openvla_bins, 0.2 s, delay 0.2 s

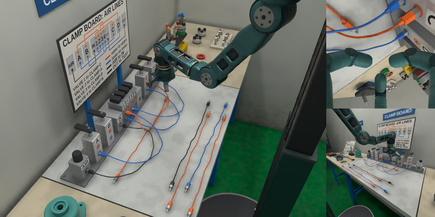R 7 -139 1507, -1 22 98, -15 -97 21, 28, tips 0 -22 136, 19 11 136, -20 11 136. Base. Camera 973, 0 -77 -64

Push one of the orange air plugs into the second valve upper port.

129 138 129 125 142 148 48 128 128 128 128 128 128 128 128 128 128 128 128
